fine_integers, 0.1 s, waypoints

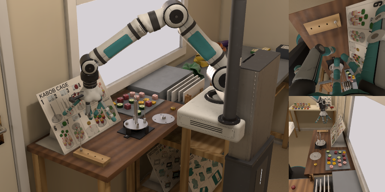R 520 346 1048, 8 -10 -99, 38 -92 13, 22, tips 0 -19 147, 113 -36 129, 12 16 147, -11 16 146, -110 -36 131. Base. Camera -640 1687 1918, 50 -76 -41, -84 -55 0
51988,34640,104811,29640,5964,894,2243,0,-1893,14662,11291,-3624,12923,1173,1557,14694,-1129,1556,14646,-11046,-3571,13145,0,0,0

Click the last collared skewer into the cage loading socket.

54323,40651,103353,31001,4904,27,2227,0,-1821,14574,11300,-3620,12948,1172,1568,14692,-1205,1627,14680,-11369,-3671,12811,-27,6,0
